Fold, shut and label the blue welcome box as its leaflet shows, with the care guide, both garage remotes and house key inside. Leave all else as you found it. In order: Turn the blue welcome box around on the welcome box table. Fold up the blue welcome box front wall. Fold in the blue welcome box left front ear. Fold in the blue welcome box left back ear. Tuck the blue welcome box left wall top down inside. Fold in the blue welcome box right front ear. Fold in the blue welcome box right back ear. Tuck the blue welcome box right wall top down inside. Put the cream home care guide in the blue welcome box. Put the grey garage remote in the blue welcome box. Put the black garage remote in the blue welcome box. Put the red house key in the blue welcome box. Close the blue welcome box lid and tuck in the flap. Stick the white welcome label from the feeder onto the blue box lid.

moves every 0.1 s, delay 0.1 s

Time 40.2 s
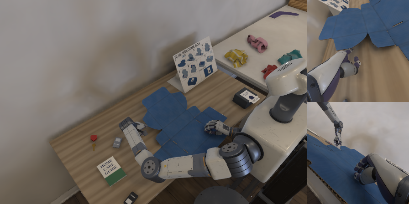C546 R585790461428564527440423523001t515542622i521558625m504558625r488559622l472561609e706750417 L477789450496600492454491412000t532422595i526359600m505460564r490462559l478463554e501727362

Rt500490503
Rt500487504 Li501496495
Rt501485504 Li501496495
Rt501483505
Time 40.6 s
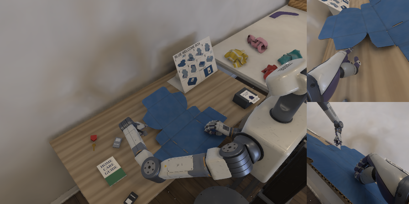C546 R585791461428564527440423523000t515544621i521558625m504558625r488559622l472561609e706750417 L477789450496600492454491412000t532422595i527357598m505460564r490462559l478463554e501727362

Rt501481505 Li500496495
Rt501480505 Li500496495
Rt501479505 L499501501i500496495
Rt501478505 L499501502i500497495
